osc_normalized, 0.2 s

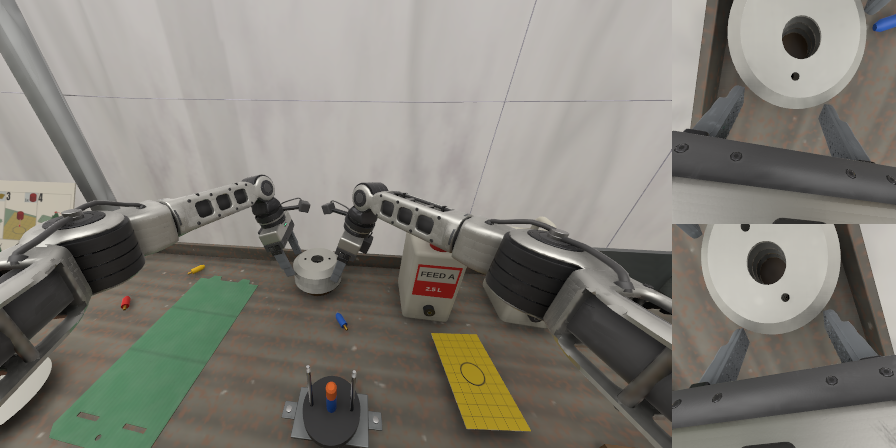R 591 23 82, 7 30 -95, 97 -23 0, 83. L 605 150 82, 0 -31 -95, -100 -1 0, 83. Base. Camera 131 6 458, 87 5 -48, 6 -100 0

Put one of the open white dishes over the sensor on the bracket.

[0.003, 0.036, -0.021, 0.000, 0.000, 0.000, -0.51, 0.003, -0.037, -0.020, 0.000, 0.000, 0.000, -0.51, 0.000, 0.000, 0.000]
